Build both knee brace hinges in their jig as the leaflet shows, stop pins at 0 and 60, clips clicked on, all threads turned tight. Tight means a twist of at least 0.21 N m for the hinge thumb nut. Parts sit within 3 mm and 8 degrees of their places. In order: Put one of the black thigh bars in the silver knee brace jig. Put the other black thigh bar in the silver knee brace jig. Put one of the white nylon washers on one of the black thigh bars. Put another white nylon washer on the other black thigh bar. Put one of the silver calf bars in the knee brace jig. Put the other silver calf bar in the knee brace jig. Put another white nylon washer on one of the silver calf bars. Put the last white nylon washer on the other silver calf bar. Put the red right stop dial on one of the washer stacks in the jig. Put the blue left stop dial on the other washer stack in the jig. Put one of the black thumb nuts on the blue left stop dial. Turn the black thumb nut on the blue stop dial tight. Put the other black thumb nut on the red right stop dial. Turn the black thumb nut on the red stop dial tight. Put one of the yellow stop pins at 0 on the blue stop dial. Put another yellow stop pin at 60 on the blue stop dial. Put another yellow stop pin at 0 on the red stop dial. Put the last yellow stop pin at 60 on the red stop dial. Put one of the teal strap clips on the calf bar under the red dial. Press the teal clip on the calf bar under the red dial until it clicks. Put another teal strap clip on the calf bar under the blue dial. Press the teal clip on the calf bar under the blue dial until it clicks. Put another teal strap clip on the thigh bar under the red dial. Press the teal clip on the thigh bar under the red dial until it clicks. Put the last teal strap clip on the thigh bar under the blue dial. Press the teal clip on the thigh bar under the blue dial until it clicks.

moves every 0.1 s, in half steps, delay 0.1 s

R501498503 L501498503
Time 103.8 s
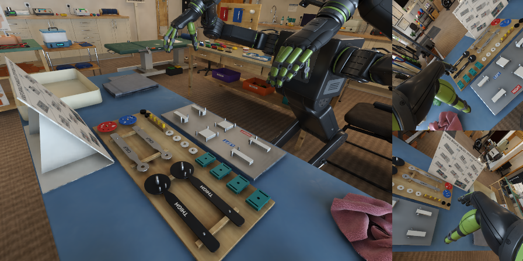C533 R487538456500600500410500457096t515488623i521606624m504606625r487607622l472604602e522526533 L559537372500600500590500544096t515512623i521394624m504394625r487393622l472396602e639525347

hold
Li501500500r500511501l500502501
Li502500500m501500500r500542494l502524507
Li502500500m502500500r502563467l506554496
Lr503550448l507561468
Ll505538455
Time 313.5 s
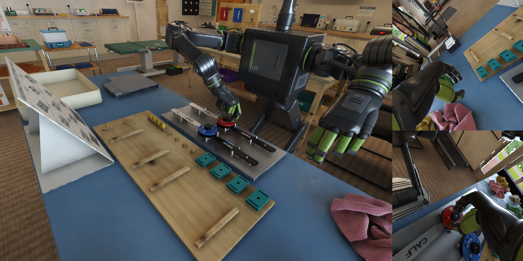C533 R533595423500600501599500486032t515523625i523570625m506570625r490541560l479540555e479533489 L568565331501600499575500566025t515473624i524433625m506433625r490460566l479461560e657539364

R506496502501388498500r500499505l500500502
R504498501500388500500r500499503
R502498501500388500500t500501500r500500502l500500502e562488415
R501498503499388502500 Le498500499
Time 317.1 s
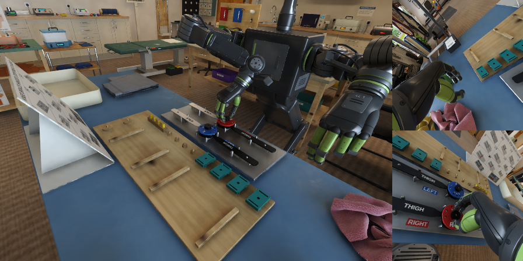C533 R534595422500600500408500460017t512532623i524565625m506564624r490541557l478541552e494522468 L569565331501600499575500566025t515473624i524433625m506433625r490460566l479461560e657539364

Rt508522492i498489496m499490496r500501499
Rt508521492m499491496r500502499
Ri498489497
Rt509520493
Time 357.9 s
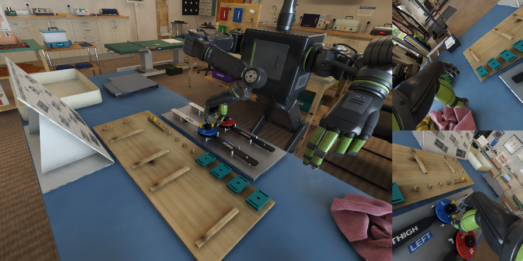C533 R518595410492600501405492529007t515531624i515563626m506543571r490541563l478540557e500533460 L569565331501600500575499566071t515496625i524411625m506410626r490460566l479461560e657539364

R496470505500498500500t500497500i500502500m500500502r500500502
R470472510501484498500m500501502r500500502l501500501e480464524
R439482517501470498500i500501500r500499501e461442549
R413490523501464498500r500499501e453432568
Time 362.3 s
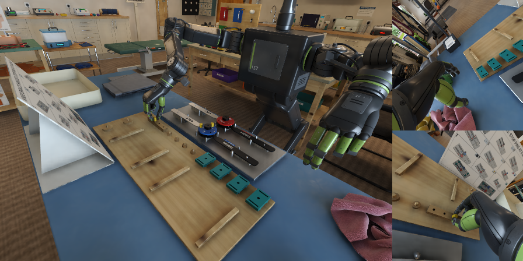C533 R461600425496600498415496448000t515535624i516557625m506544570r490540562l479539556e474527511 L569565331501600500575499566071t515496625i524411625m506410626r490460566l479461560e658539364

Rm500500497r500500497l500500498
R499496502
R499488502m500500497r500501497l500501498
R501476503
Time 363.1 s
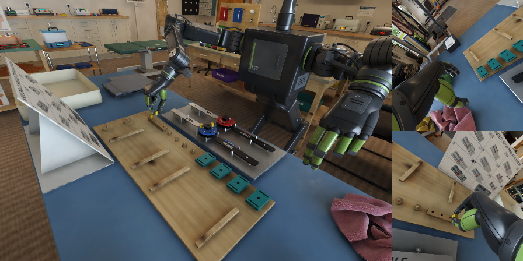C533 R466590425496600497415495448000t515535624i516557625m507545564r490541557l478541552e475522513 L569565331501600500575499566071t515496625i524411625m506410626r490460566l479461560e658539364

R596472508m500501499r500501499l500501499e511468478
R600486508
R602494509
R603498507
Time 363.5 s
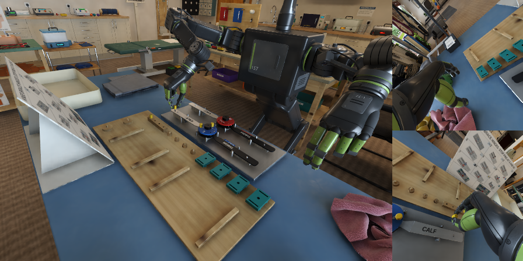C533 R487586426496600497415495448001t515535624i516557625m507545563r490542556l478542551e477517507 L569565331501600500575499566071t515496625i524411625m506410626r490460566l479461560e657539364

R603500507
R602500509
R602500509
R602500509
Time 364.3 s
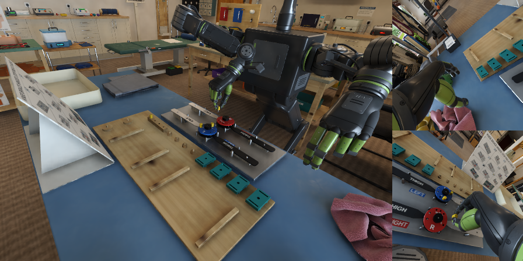C533 R528587428496600497414495448001t515535624i516557625m507545563r490542556l478542551e489514477 L569565331501600500575499566071t515496625i524411625m506410626r490460566l479461560e657539364

R524514505
R507512503
R499508502
R499502502
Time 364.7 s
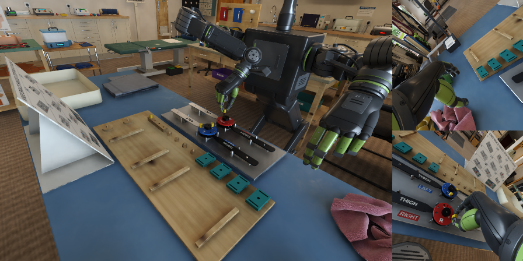C533 R531589428496600497414495448001t515535624i516557625m507545563r490542556l478542551e491516474 L569565331501600500575499566071t515496625i524411625m506410626r490460566l479461560e657539364

hold
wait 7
R499500504
R498504506
R497506507503500499500
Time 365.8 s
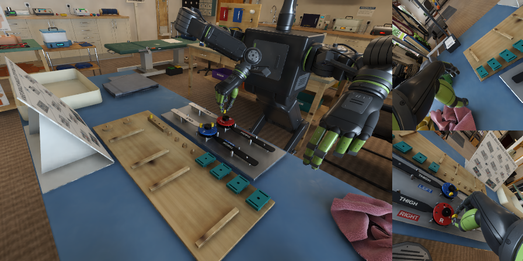C533 R531590428496600497414496448001t515535624i516557625m507545563r490542556l478542551e491516474 L569565331501600500575499566071t515496625i524411625m506410626r490460566l479461560e657539364

R497506507
R499504504
R499504502
R499504502
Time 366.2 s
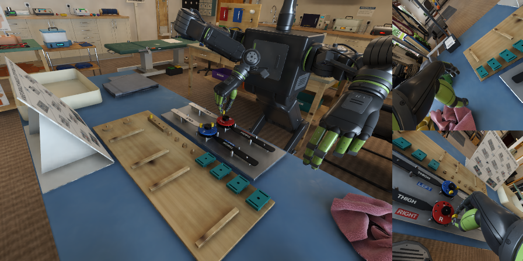C533 R531591429497600499414497448001t515535624i516557625m507545563r490542556l478542551e490517474 L569565331501600500575499566071t515496625i524411625m506410626r490460566l479461560e657539364

R501504503
hold
hold
R499498504
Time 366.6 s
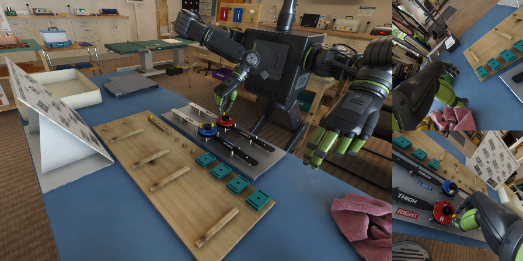C533 R531592429497600499414497448001t515535624i516557625m507545563r490542556l478542551e490518474 L569565331501600500575499566071t515496625i524411625m506410626r490460566l479461560e657539364

hold
hold
hold
R499502502
R499506502501500498500
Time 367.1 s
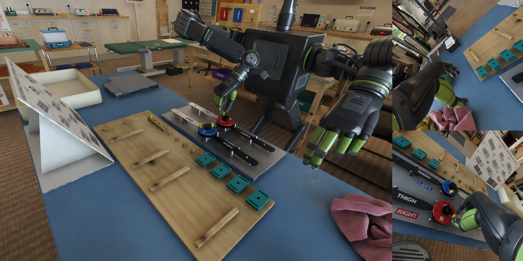C533 R531593429497600499414497448001t515535624i516557625m507545563r490542556l478542551e490518474 L569565331501600500575499566071t515496625i524411625m506410626r490460566l479461560e657539364

R499510502
R499510502
R499508502
R501506503
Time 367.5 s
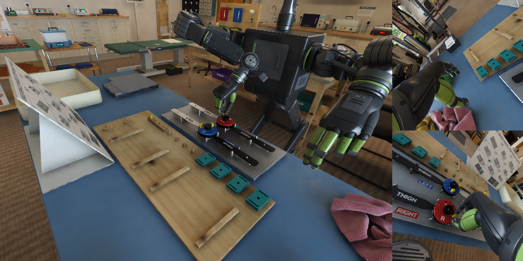C533 R531595429498600499414498448001t515535624i516557625m507545563r490542556l478542551e490520474 L569565331501600500575499566071t515496625i524411625m506410626r490460566l479461560e657539364

R501504503
R499498502
hold
hold
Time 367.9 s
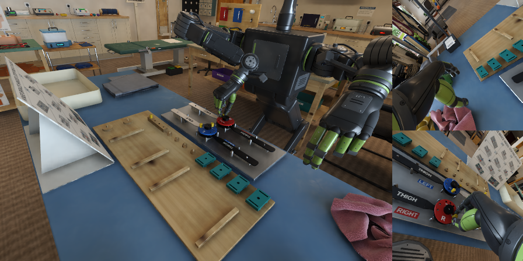C533 R531595429498600499414498448001t515535624i516557625m507545563r490542556l478542551e490520474 L569565331501600500575499566071t515496625i524411625m506410626r490460566l479461560e657539364

hold
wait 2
Rt501510497r500501499
Rt501504499i501495498
Rt500499500i500501500r500499500
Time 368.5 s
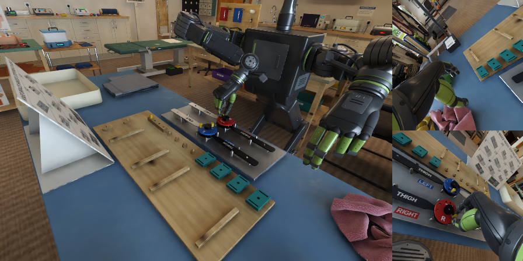C533 R531595429498600499414498448001t515535624i516557625m507545563r490543556l478542551e490520474 L569565331501600500575499566071t515496625i524411625m506410626r490460566l479461560e657539364

Rt500498500i500503500r500499501
Rt500497500i499503500
hold
Rt500498500
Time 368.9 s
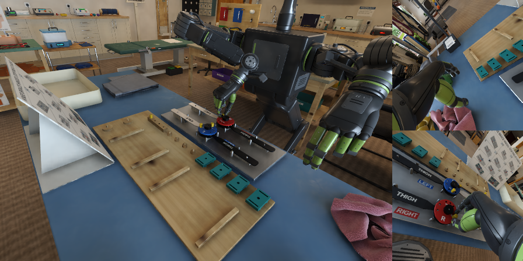C533 R531595429498600499414498448005t515532624i516560625m507545563r490542557l478542551e490520474 L569565331501600500575499566071t515496625i524411625m506410626r490460566l479461560e657539364

Rt500498500i500501500
hold
hold
hold
R500486504t500495500i499505500m500499503r500499502l500499502
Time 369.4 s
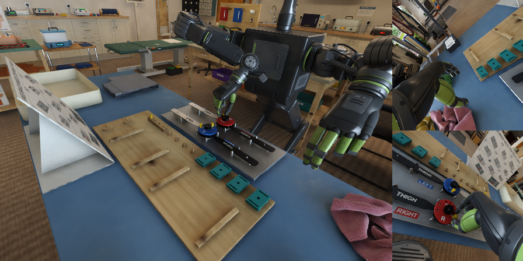C533 R531595429498600499414498448007t515531624i516561625m507545563r490542557l478542551e490520474 L569565331501600500575499566071t515496625i524411625m506410626r490460566l479461560e657539364

R497472503t500494500m500499504r500498503l500499503
R473472502498492499500t501497500m500499507r500499506l501498506
R447480504500486500500i500502500m500500505r500500504
R421488505500484500500m500501504r500500503l500500503
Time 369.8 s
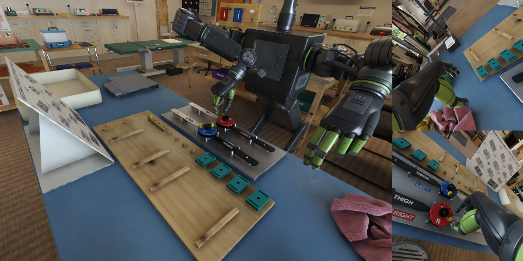C533 R525590429498600499417497444013t515526624i515566625m507544569r490540562l479540557e486516482 L569565331501600500575499566071t515496625i524411625m506410626r490460566l479461560e657539364

R405494505498482499500m500500502r500500502l500500502
R402496504497482501500m499500502r500500502
R402496504499482502500m499500502r500500502
R402498504499482502500r500500502l500500501
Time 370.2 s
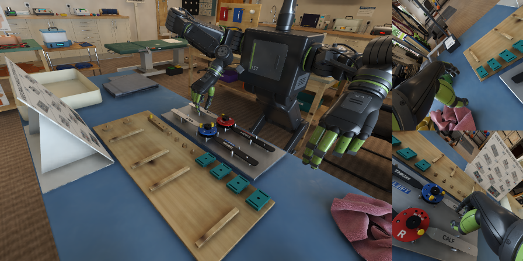C533 R504590430498600498426497433013t515527624i515566625m506544572r490540564l478540558e477518504 L569565331501600500575499566071t515496625i524411625m506410626r490460566l479461560e657539364

R402498504498484499500m500500502
R402498504498484499500
R401498505499482502500m500499501l501499501e496506563
R401498505499482502500
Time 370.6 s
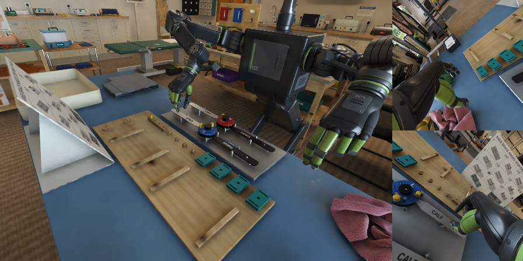C533 R482590430498600497435497424013t515527624i515567625m506544574r490540566l478539559e475520520 L569565331501600500575499566071t515496625i524411625m506410626r490460566l479461560e657539364

R403498504497482501500
R406500503498484499500
R412504504498484499500
R431512505497482501500
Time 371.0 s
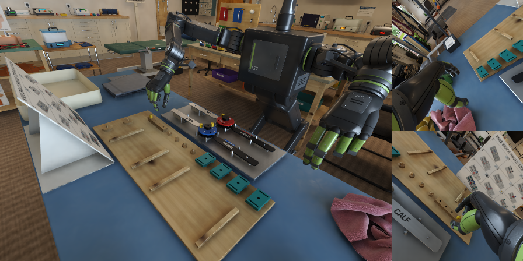C533 R462591431499600496445496417013t515527624i515566625m506543574r490540566l479539560e475523527 L569565331501600500575499566071t515496625i524411625m506410626r490460566l479461560e657539364

R453518505499484504500
R478516502499490502500
R495514502
hold
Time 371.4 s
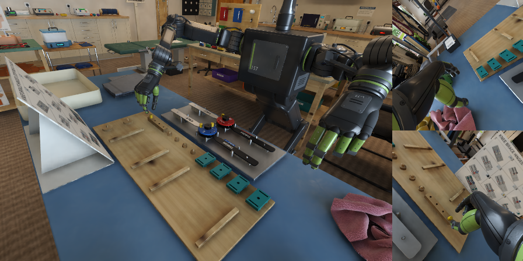C533 R456595431498600496452495412013t515527624i515566625m506543574r490540566l479539560e474525527 L569565331501600500575499566071t515496625i524411625m506410626r490460566l479461560e657539364

hold
hold
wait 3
R502506501
R502514501
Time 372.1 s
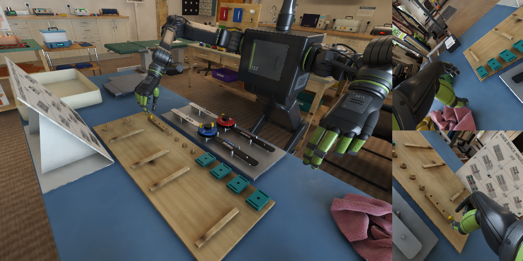C533 R456595431498600496452495413013t515527624i515566625m506543574r490540566l479539560e474526527 L569565331501600500575499566071t515496625i524411625m506410626r490460566l479461560e657539364

R500518500e499504493
R500518500e499504493
R502516501e499504493
R501510503
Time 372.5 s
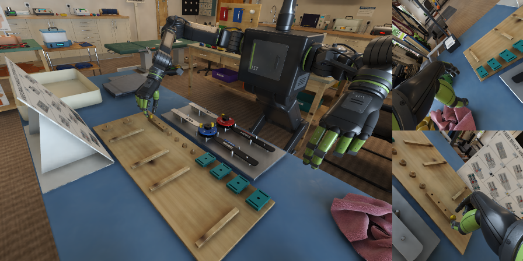C533 R456599431498600496452495413013t515527624i515566625m506543574r490540566l479539560e474527526 L569565331501600500575499566071t515496625i524411625m506410626r490460566l479461560e657539364

R501502503499500502500
R501500503
hold
Rt500503501i500495500
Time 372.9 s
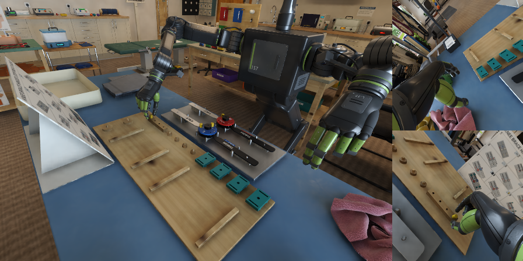C533 R456600431498600496452495413013t515527624i515566625m506543574r490540566l479539560e474527526 L569565331501600500575499566071t515496625i524411625m506410626r490460566l479461560e657539364

hold
Rt499504500i500495500
Rt499505500i500495500
Rt500505500i501495500
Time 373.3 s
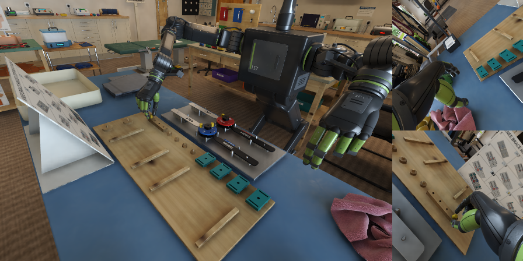C533 R456600431498600496452495413007t515530624i515561626m506543574r490540566l479539560e474527526 L569565331501600500575499566071t515496625i524411625m506410626r490460566l479461560e657539364

Rt500505500i501495500
Rt500505500i500494500
Rt500503499i500496499l500500499
Rt501508497i501492496m500500498r500500498l500501498
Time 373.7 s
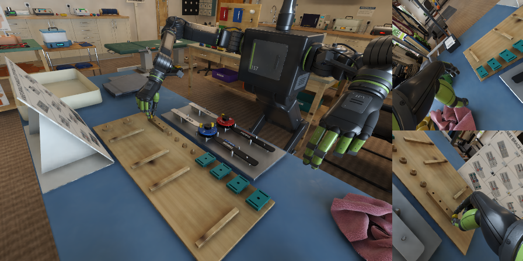C533 R456600431497600495452495413001t515534625i516557627m506543574r490540566l479539560e474527526 L569565331501600500575499566071t515496625i524411625m506410626r490460566l479461560e657539364

Rt501513495i502488494m500500497r500500497l500500497
Rt502514495m500500497r500500497l501500497
Ri502488496m500500497r500500497l501500497
Rm500500497r500500497
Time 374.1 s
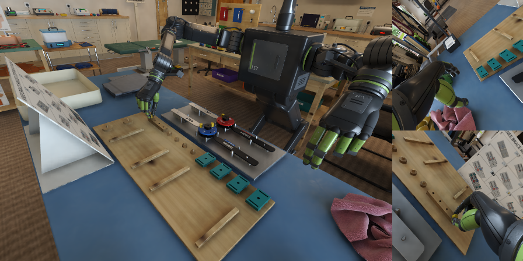C533 R456600431498600496452495413000t515535624i516557625m506544571r490540563l479539557e474527526 L569565331501600500575499566071t515496625i524411625m506410626r490460566l479461560e657539364

Rt501512496m500500497r500500497l500500498
Rm500500497r500500497l500500498
R499496502
R499488502m500500497r500501498l500501498
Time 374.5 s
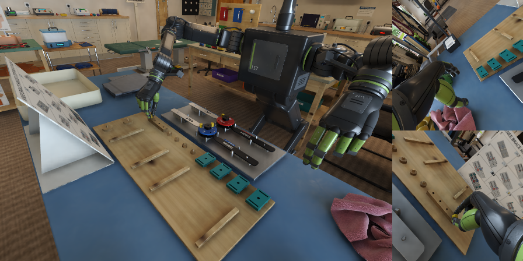C533 R456600431498600496452495413000t515535624i516557625m506544567r491540559l479539554e474527526 L569565331501600500575499566071t515496625i524411625m506410626r490460566l479461560e657539364

R502476501500498500500
R508458501500490500500m500500497r499501498l500501498
R520446499500482500500
R549446496500478500500
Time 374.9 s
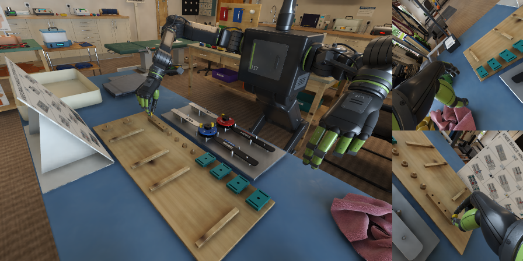C533 R457594431498600495456495410000t515535624i516557625m506544564r490541557l479540552e474524528 L569565331501600500575499566071t515496625i524411625m506410626r490460566l479461560e657539364

R579456491500478500500m500501499r500502499l500501499
R596472487500478500500
R603486485501478498500e504480480
R605494486501478498500
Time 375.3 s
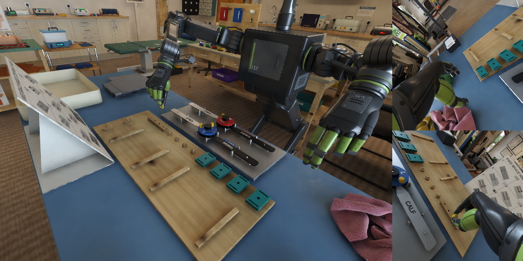C533 R474586428498600495472495404001t515535624i516557625m506545563r490542556l478542551e475520526 L569565331501600500575499566071t515496625i524411625m506410626r490460566l479461560e657539364

R603498485500478500500
R603500485500478500500
R603500485501478498500
R603498485500478500500
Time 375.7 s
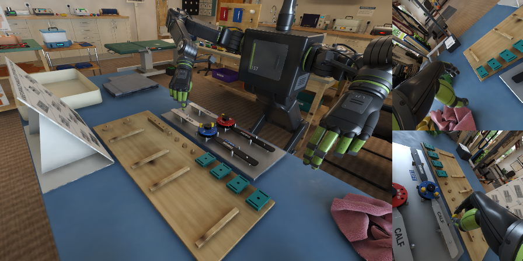C533 R496586424499600495488495401001t515535624i516557625m506545563r490542556l478542551e476518518 L569565331501600500575499566071t515496625i524411625m506410626r490460566l479461560e657539364

R604498488500480500500
R600500488499480497500e510488444
R593502488499478497500e510492444
R573506490500478500500
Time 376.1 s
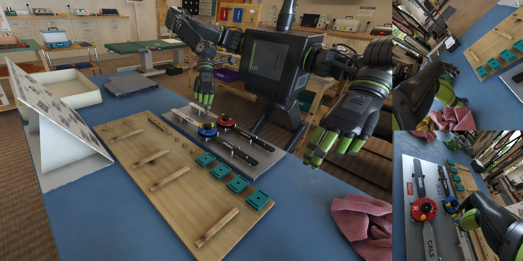C533 R518586420500600495504495400001t515535624i516557625m506545563r490542556l478542551e477516506 L569565331501600500575499566071t515496625i524411625m506410626r490460566l479461560e657539364

R549510496500478500500
R524512499
R507512503
R501508503
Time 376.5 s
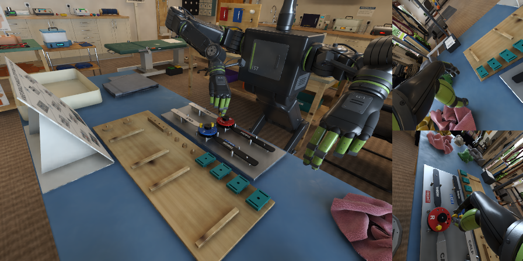C533 R528589419501600495516495401001t515535624i516557625m506545563r490542556l478542551e478517501 L569565331501600500575499566071t515496625i524411625m506410626r490460566l479461560e657539364

hold
R499498502
hold
hold
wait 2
